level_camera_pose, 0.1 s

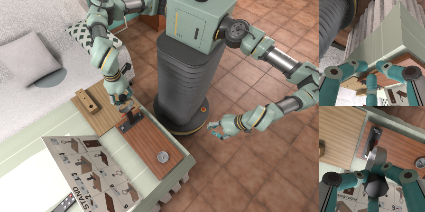R -166 611 389, 2 100 0, 54 -1 -84, 10, tips 0 -10 142, 14 -1 142, -11 10 143. L 248 744 300, -43 88 18, 29 33 -90, 16, tips 0 16 147, 14 -8 146, -14 -8 146. Base. Camera 1656, -1 87 50, 100 1 0
R458653347502600500554499416010t500500500i500500500m500500500 L562686325457588518529533410016t500500500i500500500m500500500 B500500500

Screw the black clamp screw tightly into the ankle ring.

R458653348502600501553500415000t500514492i472500483m518481484
